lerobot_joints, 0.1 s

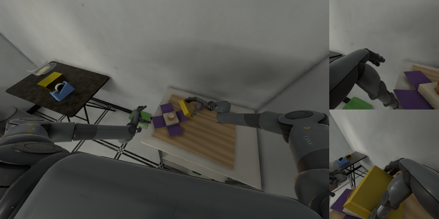R joints 61 43 -114 66 41 38 97, 578 -68 960, -32 76 -57, 91 41 4, 96, tips 18 -25 116, 28 99 123, 6 99 123, -17 98 120. L joints 21 63 -78 108 124 54 -9, 486 215 919, 59 -52 -61, -79 -50 -34, 96, tips 17 13 122, 29 -106 123, 6 -107 124, -13 -40 66. Torso joints 857. Base. Camera 119 13 1598, 54 10 -84, 19 -98 0
{"right_j1.pos": 60.8, "right_j2.pos": 42.6, "right_j3.pos": -114.1, "right_j4.pos": 65.6, "right_j5.pos": 40.9, "right_j6.pos": 38.4, "right_j7.pos": 96.7, "right_grip.pos": 100, "right_thumb_x.pos": 18.1, "right_thumb_y.pos": -24.6, "right_thumb_z.pos": 116.1, "right_index_x.pos": 28.4, "right_index_y.pos": 99.2, "right_index_z.pos": 123.0, "right_middle_x.pos": 5.6, "right_middle_y.pos": 99.0, "right_middle_z.pos": 123.3, "right_ring_x.pos": -17.2, "right_ring_y.pos": 98.0, "right_ring_z.pos": 120.5, "left_j1.pos": 21.3, "left_j2.pos": 63.4, "left_j3.pos": -77.7, "left_j4.pos": 107.6, "left_j5.pos": 124.4, "left_j6.pos": 53.8, "left_j7.pos": -8.6, "left_grip.pos": 100, "left_thumb_x.pos": 16.6, "left_thumb_y.pos": 12.6, "left_thumb_z.pos": 121.8, "left_index_x.pos": 29.1, "left_index_y.pos": -106.2, "left_index_z.pos": 123.4, "left_middle_x.pos": 5.6, "left_middle_y.pos": -106.6, "left_middle_z.pos": 124.2, "left_ring_x.pos": -13.1, "left_ring_y.pos": -40.0, "left_ring_z.pos": 66.5, "t1.pos": 856.6, "forward.pos": 0.0, "left.pos": 0.0, "turn_left.pos": 0.0}

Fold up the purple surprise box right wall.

{"right_j1.pos": 58.6, "right_j2.pos": 39.4, "right_j3.pos": -113.8, "right_j4.pos": 61.1, "right_j5.pos": 41.0, "right_j6.pos": 39.5, "right_j7.pos": 95.1, "right_grip.pos": 96, "right_thumb_x.pos": 16.9, "right_thumb_y.pos": -24.6, "right_thumb_z.pos": 115.9, "right_index_x.pos": 27.7, "right_index_y.pos": 95.8, "right_index_z.pos": 123.8, "right_middle_x.pos": 5.6, "right_middle_y.pos": 97.0, "right_middle_z.pos": 123.4, "right_ring_x.pos": -17.3, "right_ring_y.pos": 94.0, "right_ring_z.pos": 121.1, "left_j1.pos": 20.7, "left_j2.pos": 59.9, "left_j3.pos": -77.9, "left_j4.pos": 103.3, "left_j5.pos": 122.5, "left_j6.pos": 53.5, "left_j7.pos": -7.2, "left_grip.pos": 100, "left_thumb_x.pos": 16.7, "left_thumb_y.pos": 12.7, "left_thumb_z.pos": 121.8, "left_index_x.pos": 28.7, "left_index_y.pos": -105.8, "left_index_z.pos": 122.9, "left_middle_x.pos": 5.6, "left_middle_y.pos": -106.8, "left_middle_z.pos": 124.2, "left_ring_x.pos": -13.0, "left_ring_y.pos": -40.0, "left_ring_z.pos": 66.3, "t1.pos": 856.6, "forward.pos": 0.2, "left.pos": 0.0, "turn_left.pos": 0.0}
